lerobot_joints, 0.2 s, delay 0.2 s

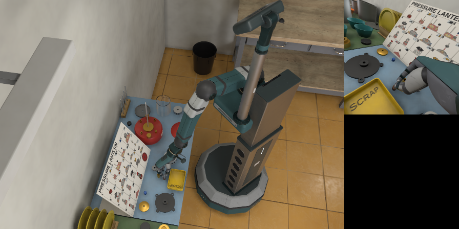R joints -89 66 97 -24 31, 41 602 52, -31 14 -94, 43 90 0, 0, tips 15 37 124, 16 54 125, 6 43 72. Torso joints 785. Base. Camera -636 1038 1763, 47 -34 -81, -59 -80 0
{"j1.pos": -88.9, "j2.pos": 66.1, "j3.pos": 97.1, "j4.pos": -24.5, "j5.pos": 31.2, "grip.pos": 0, "thumb_x.pos": 15.4, "thumb_y.pos": 37.0, "thumb_z.pos": 123.8, "index_x.pos": 16.4, "index_y.pos": 53.5, "index_z.pos": 125.0, "middle_x.pos": 6.3, "middle_y.pos": 43.4, "middle_z.pos": 71.6, "t1.pos": 785.1, "forward.pos": 0.0, "left.pos": 0.0, "turn_left.pos": 0.0}

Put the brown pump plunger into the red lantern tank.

{"j1.pos": -88.9, "j2.pos": 63.1, "j3.pos": 99.0, "j4.pos": -23.3, "j5.pos": 31.2, "grip.pos": 0, "thumb_x.pos": 16.2, "thumb_y.pos": 43.9, "thumb_z.pos": 122.0, "index_x.pos": 17.3, "index_y.pos": 45.7, "index_z.pos": 122.3, "middle_x.pos": 6.3, "middle_y.pos": 43.5, "middle_z.pos": 66.6, "t1.pos": 785.1, "forward.pos": 0.0, "left.pos": 0.0, "turn_left.pos": 0.0}
